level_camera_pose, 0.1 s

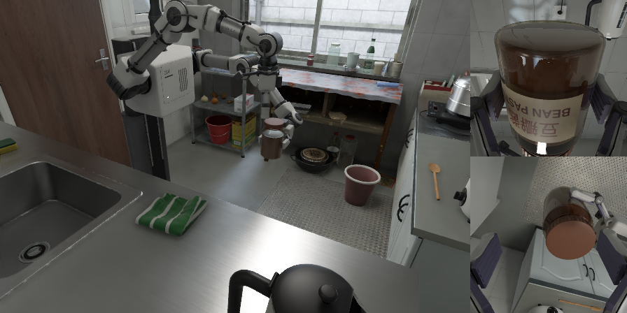R 103 369 936, -1 100 -1, 8 1 100, 96. L 138 494 957, -49 0 -87, 87 0 -49, 80. Camera 582, 0 50 87, 100 -1 0
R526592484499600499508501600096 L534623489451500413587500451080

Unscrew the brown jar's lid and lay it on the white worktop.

R533593489500600499513501599096 L534623489451500413587500451070
